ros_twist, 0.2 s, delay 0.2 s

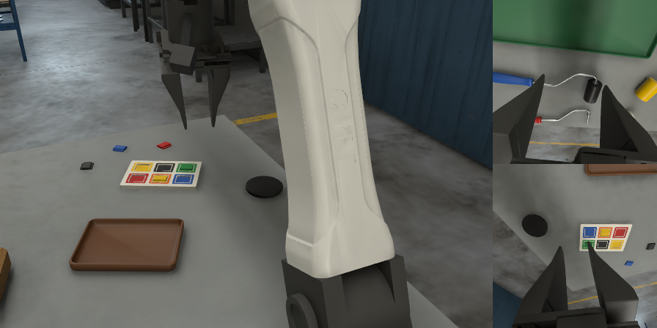R 415 -291 122, 9 -4 -100, 21 98 -2, 32. L 400 296 125, 0 3 -100, 3 100 3, 75. Camera -142 -129 370, 81 -33 -48, -38 -93 0

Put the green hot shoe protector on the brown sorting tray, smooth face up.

right_twist: {linear: {x: 0.138, y: 0.003, z: -0.113}, angular: {x: -0.01, y: -0.07, z: -0.29}}
right_gripper: {position: 0.032}
left_twist: {linear: {x: 0.000, y: 0.000, z: 0.000}, angular: {x: 0.00, y: 0.00, z: 0.00}}
left_gripper: {position: 0.075}
